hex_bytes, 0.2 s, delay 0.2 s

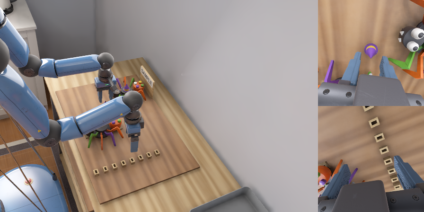R 1 1007 872, 4 100 1, 25 1 -97, 94. L -144 1051 1166, 0 100 0, 93 0 37, 42. Camera 1119, 8 67 73, 99 -12 0

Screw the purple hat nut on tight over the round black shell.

83F8648028067F481A0128008008008008008008EA
